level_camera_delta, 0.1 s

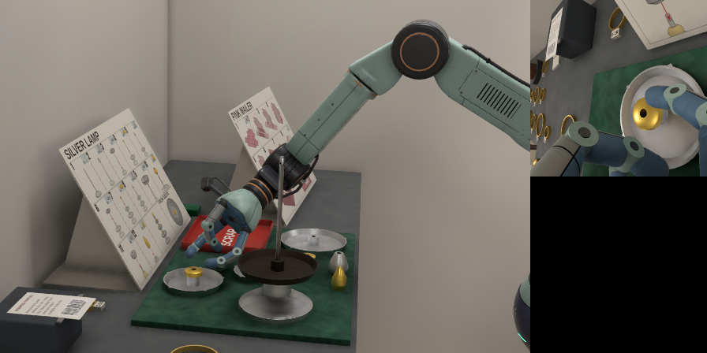R -106 519 1332, -65 51 -57, 38 86 34, 49, tips 0 28 102, 30 17 146, -30 17 146. Base. Camera 601, 1 27 96, 100 -4 0

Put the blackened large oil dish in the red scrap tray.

R523460499501500498499t500500499i500500500m500500500 B500500500
